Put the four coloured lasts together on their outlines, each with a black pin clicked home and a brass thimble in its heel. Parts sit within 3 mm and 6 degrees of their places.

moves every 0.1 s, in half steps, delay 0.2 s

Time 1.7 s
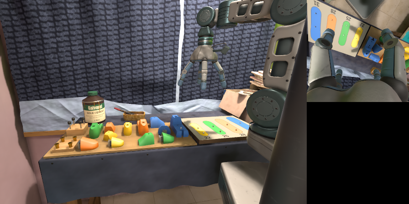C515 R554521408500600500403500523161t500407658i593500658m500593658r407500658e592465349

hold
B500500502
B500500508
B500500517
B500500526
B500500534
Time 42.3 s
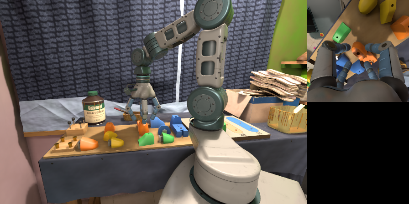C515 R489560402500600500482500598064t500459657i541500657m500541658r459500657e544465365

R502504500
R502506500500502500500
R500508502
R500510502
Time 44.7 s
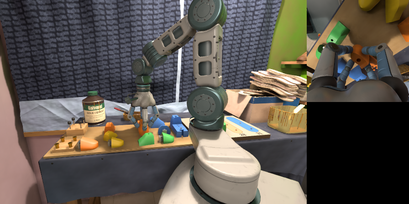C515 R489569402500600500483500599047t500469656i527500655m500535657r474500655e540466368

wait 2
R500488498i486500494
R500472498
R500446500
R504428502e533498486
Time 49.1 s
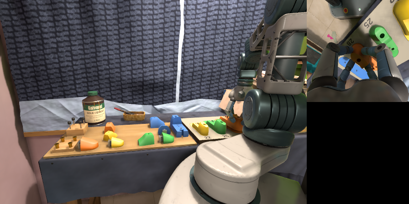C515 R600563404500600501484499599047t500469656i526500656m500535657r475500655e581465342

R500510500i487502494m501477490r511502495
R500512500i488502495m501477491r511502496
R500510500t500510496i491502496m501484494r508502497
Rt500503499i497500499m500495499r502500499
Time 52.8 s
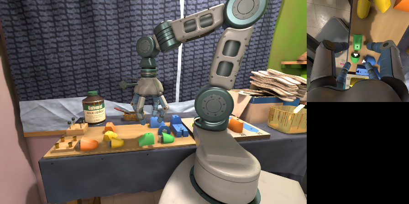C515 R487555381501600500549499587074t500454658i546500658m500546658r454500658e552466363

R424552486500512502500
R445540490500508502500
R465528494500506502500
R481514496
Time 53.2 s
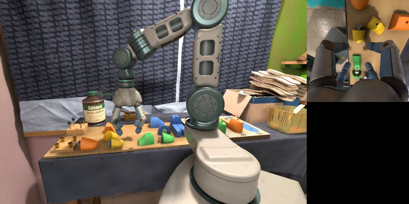C515 R471565378501600500557499582074t500454658i546500658m500546658r454500658e533466366

hold
hold
hold
R500504502
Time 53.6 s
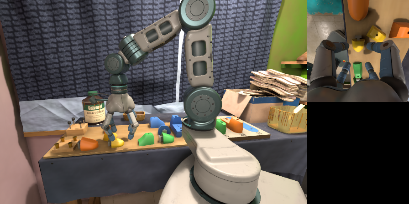C515 R469567378500600500558500581074t500454658i546500658m500546658r454500658e531466366

R500508502
R502510502
R502510502
R500516500
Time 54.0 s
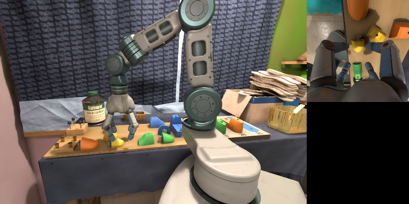C515 R469568378500600500558500581074t500454658i546500658m500546658r454500658e530466366

R500524500
R500528500
R500526500
R500520500
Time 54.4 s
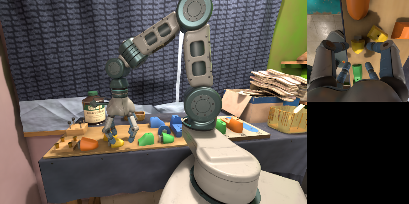C515 R469573378500600500558500581074t500454658i546500658m500546658r454500658e528466366

R500514500t500501500i498500500m500499500r502500500
R500510500t500505499i491500498m500492498r509500498
R500506500t500501500i499500500m500499500r501500500
Rt500507499i490500498m500489498r510500498
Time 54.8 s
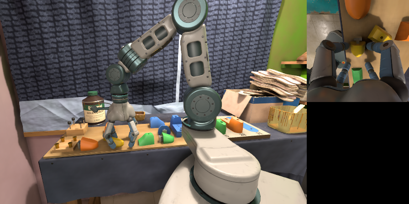C515 R469576378500600500558500581073t500454658i545500658m500546658r454500658e525467367

Rt500499501i503500501m500502501r497500501
R500500500t500505500i495500500m500496500r505500500
Rt500499500i502500501m500497501r503500501
Rm500491500
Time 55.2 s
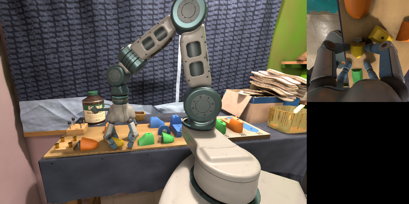C515 R469576378500600500558500581064t500458657i541500657m500540657r460500657e525467367

Rm500496500r504500500
Rm500495500r505500500
Rt500501500i498500500m500499500r501500500
Rt500508498i487500496m500489496r511500496
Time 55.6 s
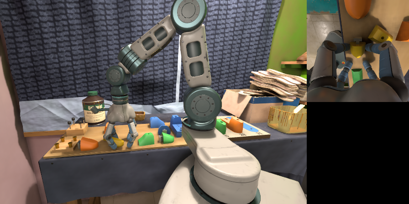C515 R469576378500600500558500581058t500457657i541500658m500534657r466500657e525467367

Rt500516495i475500491m500479491r521500491
Rt500520493i470500487m500473487r527500487
Ri473500489m500481491r519500491
Rt500519494i473500489
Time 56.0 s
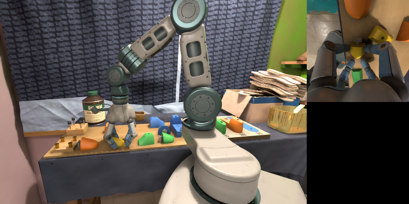C515 R469576378500600500558500581033t500461656i536500656m500512648r486500649e525467367

Rm500497500r505500499
hold
hold
R502488500t500518494i472499489m500495497r506500497
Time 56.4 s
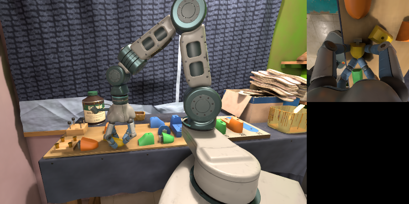C515 R469576378500600500558500581032t500461656i536500656m500512649r486500650e525467367

R504474504498498500500
R513450509498492502500
R526432515500486500500
R541422524500478500500
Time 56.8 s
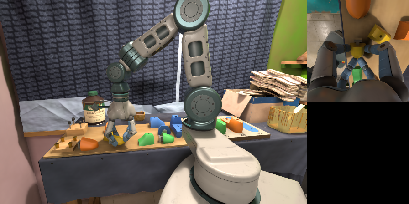C515 R471569379499600500555501584031t500461656i536500657m500511649r486500650e530466366

R552426531500470498500i473499488m501496497r506499496
R562440536500466498500i473499488m501496497r506499496
R566456539498464498500i473498488m501496497r506499496
R569474541498462498500i473498489m501496498r506499497
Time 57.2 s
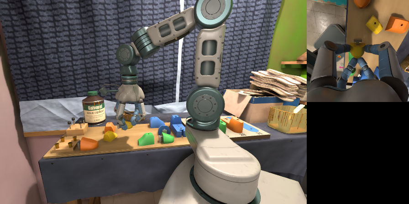C515 R481556385499600500539500592031t500461656i536500657m500511649r486500650e545465364

R571488541498462500500i473498489m501496498r506498497
R570496539500462500500i473498489m501496498r506498497
R568500539500462500500i473498489m501495498r506498497
R566500539500462498500i473498488m501495497r506498496
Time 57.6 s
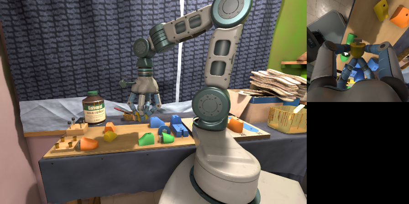C515 R495552393499600498512502599031t500461656i536500657m500511649r486500650e556466361

R569500541500462498500i473498488m501495497r506498496
R569500541500462500500i473498488m501495497r506498496
R568500539500462500500i473497489m501495498r506498497
R568500539500462500500i473497489m502495498r506498497
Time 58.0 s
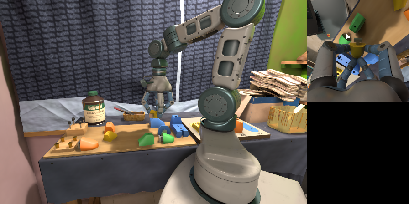C515 R512552403500600498481502598031t500461656i536500657m500511649r486500649e562466358

R568500539500460500500i473497489m502495497r506497497e520498500
R568500539500462500500i473497489m502495497r506497497
R568500539500462500500i473497489m502495497r506497497
R566500539500462498500i473497489m502495497r506497497
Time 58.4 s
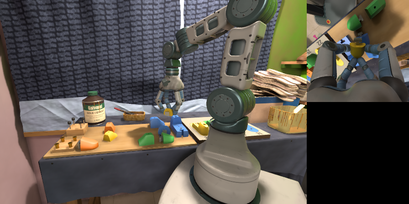C515 R524552410500600497457502590031t500461656i536500657m500511649r486500650e566465357

R568500539500462498500i473497489m502495497r506497497
R568508539500462500500i473496489m502495497r506497497
R566520539500462500500i473496489m502495497r506497497
R560538536500466500500t500518495i473496489m502495497r506497496
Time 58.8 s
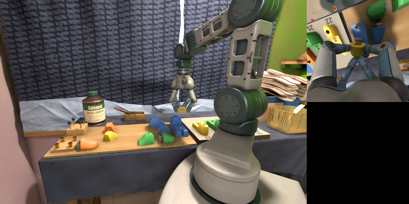C515 R541554419500600497432503573031t500461656i536500657m500511649r486500650e568465358

R552550531500470500500i473496489m502495497r506497496
R541550522500476500500i473496488m502495496r506497496
R528544517500482500500t500518494i473496489m502495497r506496497
R517530510i473496489m502496497r506496497
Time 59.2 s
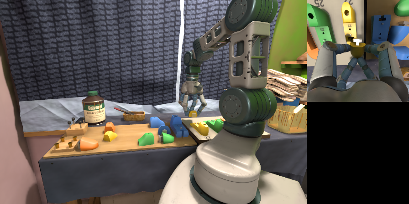C515 R551563425501600496418503558031t500461657i536500657m500511649r486500650e568466364

R509518505502496500500i473496489m502496497r506496497
R502508500i473496489m502496497r506496496
Ri473496489m502496497r506496496
Ri473496489m502496498r506496497
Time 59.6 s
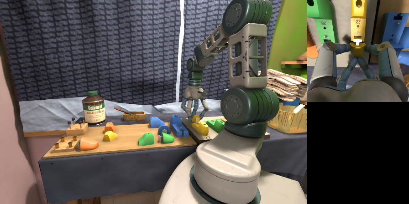C515 R553567426501600497416502555031t500461657i536500657m500511648r486500650e568467367

Ri473496489m502496498r506496497
R500500500i473496489m502496498r506496497
R500502500i473495489m502496498r506496497
R500506498498500500500i473495489m503496498r506496497
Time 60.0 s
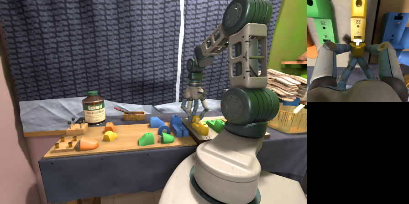C515 R552567426501600497417502555031t500461657i536500657m500511648r486500650e568467367

R502508496i473495489m503496498r506496497
R502506496i473495489m503496498r506496497
R501504494i473495489m503496498r506496497
R500504496504500500500i473495489m503496498r506496497
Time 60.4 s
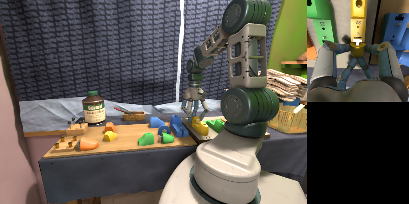C515 R553569425501600496417503555031t500461657i536500657m500511649r486500650e568467368

R500506498506500501500i473495489m503496498r506495497
R500508500508500501500i473495489m503496497r506495496
R500512500506500501500i473495489m503496497r506495496
R500514500i473495489m503497498r505495497
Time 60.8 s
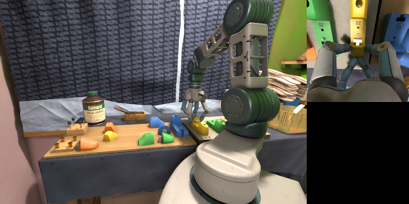C515 R553570425500600500416500555030t500461657i536500657m500510648r487500649e569467366

R500514500i473494489m500497499r505500498
R500514500i473494489
R500514500i473494489
R500514500i473494489
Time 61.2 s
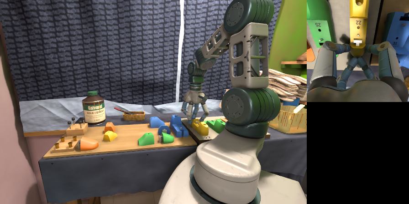C515 R553572425500600500417500555030t500461657i536500657m500510648r488500649e569467367

R500510500500502500500i473494489
R500498500500500500500i473494489r504501498
Ri473494489r504501498
R500500500i473494489
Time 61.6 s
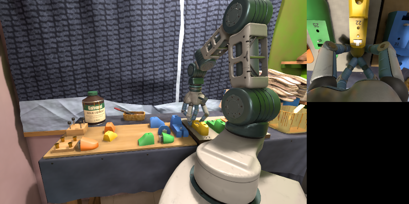C515 R553573425500600500417500555029t500461657i536500657m500510648r488500649e568467367

Ri473494489
Ri473494489
Ri473494489
Rt500514496i479497492m500498499r503500498
Rt500505499i493498498m500499500r501500500
Rt500499500i501500500m500501500r499500500
R500492500t500497500i503500500m500503501r497500501
R500478500t500500499i500500499m500501500r499500500
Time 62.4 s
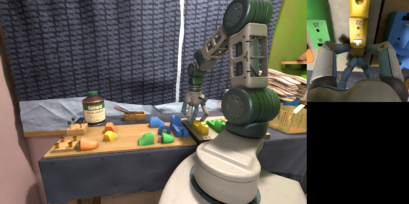C515 R553573425500600501417500555032t500460657i538500657m500510648r487500649e569467367

R498456498t500499500i501500500m500502500r498500500
R493442495500502500500t500491500i508500500m500518504r482500503
R483438488t500482501i517500501m500536508r466500507
R472444479500502500500t500487501m500536508r466500507
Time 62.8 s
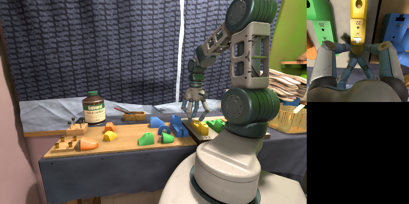C515 R552563424500600501417500556046t500454657i542500657m500519651r478500651e569466362

R454456467t500494500i510500500m500527505r475500504
R443470458498502500500m500515502r486500502
R439484454498504500500
R441496456m500504500
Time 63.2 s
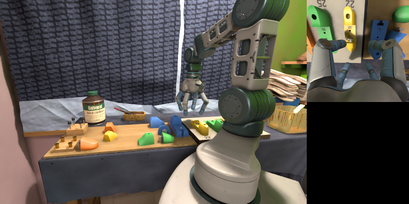C515 R544555418500600501418499557087t500445657i554500658m500550657r449500657e570465355

R450510461r498500500
R461518470498502502500m500502500
R474518481
R485512488
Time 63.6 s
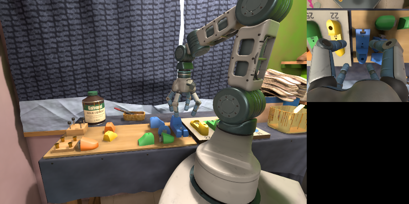C515 R532557409500600500419500559091t500445657i555500657m500554657r446500658e570465353

R493506495500500500500
hold
R500500500
hold
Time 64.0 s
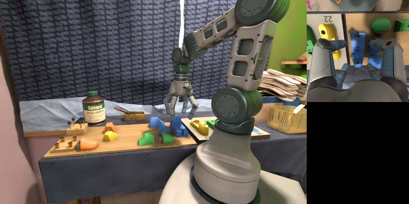C515 R531558408500600500419500559091t500445657i555500657m500555657r445500657e569465353

hold
R500504500
R500508500
R500512500
R500514500
R500526500
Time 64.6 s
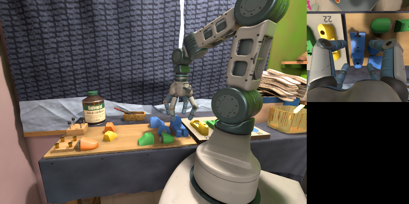C515 R531559408500600500419499559091t500445657i555500657m500555657r445500657e569465354

R500536500
R500542500
R500540498
R500536498500498500500
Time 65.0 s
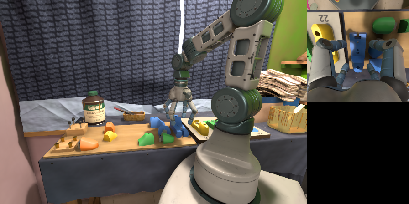C515 R531566408500600500419500559091t500445657i555500657m500555657r445500657e567465357

R500532500
R500524500500500500500
R500520500m500499500r501500500e499502514
R500512500t500504500i493500499m500493499r507500499
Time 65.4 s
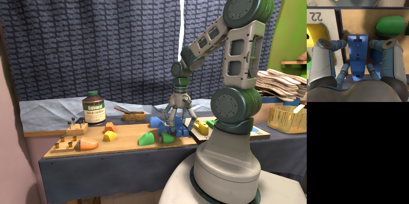C515 R531574408500600500419500558091t500445657i555500657m500555657r445500657e564465360

R502508500t500503500i498500500m500498500r502500500
Rt500506500i491500499m500492499r508500499
Rt500500501i501500500m500501500r499500500
R500500500t500499500m500495500r505500500
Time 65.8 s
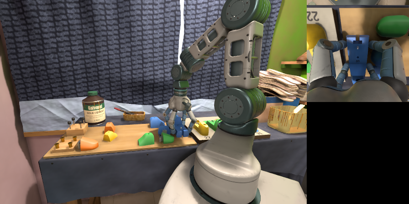C515 R531575408500600500419500558084t500447658i552500657m500550657r450500657e564466362

Rm500500501r504500500
hold
Rt500504500i495500500m500496500r504500500
Rt500510499i486500498m500486497r512500498
Rt500515497i478500496m500478494r520500495
Rt500514497i477500495m500477494r522500494
hold
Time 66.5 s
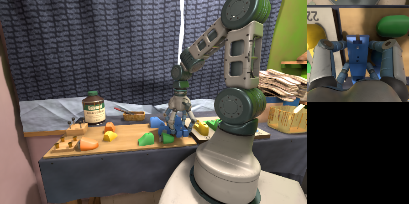C515 R531575408500600500419500558078t500451657i549500657m500547657r454500657e564466362

Ri479500495
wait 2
R500488500
R500472500
R500446500
R502424500500502500500
R508416501500508500500
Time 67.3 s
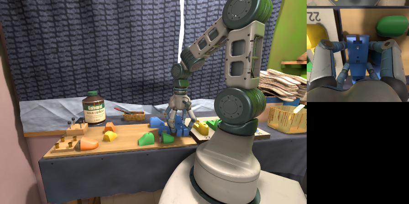C515 R531571408500600500419500558078t500451657i549500657m500547657r454500657e566465358

R514422503500516500500
R523436504500524500500
R531452505500532498500
R537472506500536498500
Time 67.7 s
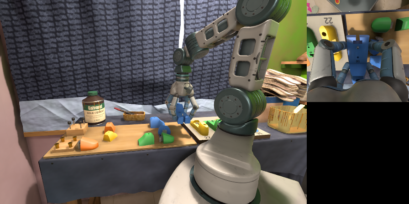C515 R534554408500600500425500567078t500451657i549500657m500547657r454500657e572466351

R537488506500538500500
R539496506500540500500
R539500504500540500500
R539500504500540500500
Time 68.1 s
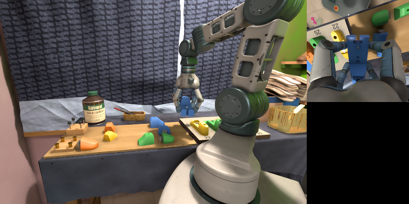C515 R542550410500600500446500584078t500451657i549500657m500547657r454500657e573466347

R539498506500538500500
R539498506500538498500
R539500506500540498500m499479494e508498495
R539500504500540498500
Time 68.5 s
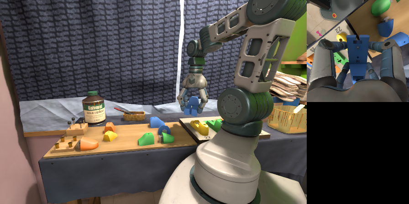C515 R550550411500600500473500596078t500451657i549500657m500547657r454500657e574466345

R539498504502538500500m499479494
R537498506502538500500m499479495
R539498504500540500500m499479495
R539498506500540500500m499479494r521501494
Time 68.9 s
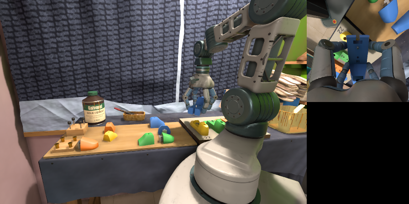C515 R557550412500600500498500600078t500451657i549500657m500547657r454500657e575466344

R537498506500538498500m499479494r521501494
R539498506500538498500m499479494r521501494
R539498504500540500500m499479494r521501494
R539498504502540500500m498479494r521501494
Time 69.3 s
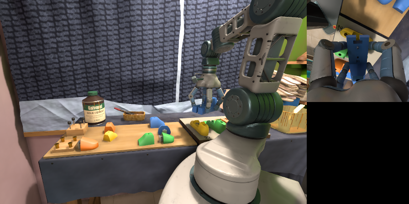C515 R565550413500600499526501596078t500451657i549500657m500547657r454500657e574466344

R539498504502540498500m498479494r521501494
R537500506500538498500m498479494r521501494
R539500506500538500500m498479494r521501494
R539498506500540500500m498479494r521501494e507498507
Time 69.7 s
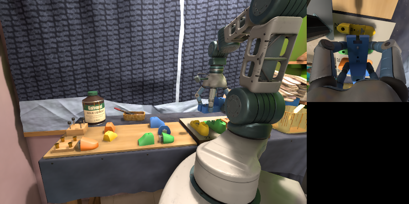C515 R574550414500600500556500583078t500451657i549500657m500547657r454500657e574466345

R539496504500540498500m498479494r521501494
R537498504500538498500i479501494m498479494r521501494
R537498506502538500500i479501494m498479494r521501494
R539498506502540500500i479501494m498479494r521501494
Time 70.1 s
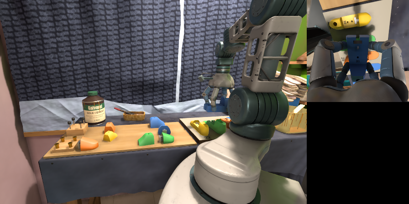C515 R583550415500600499577500563078t500451657i549500657m500547657r454500657e575465347

R541500504500540500500i479501495m498479495r521501495
R539500504500538498500i479501495m498479495r521501494
R539498506500538498500i479501495m498479495r521501494
R537498506500540498500i479501495m498479494r521501494
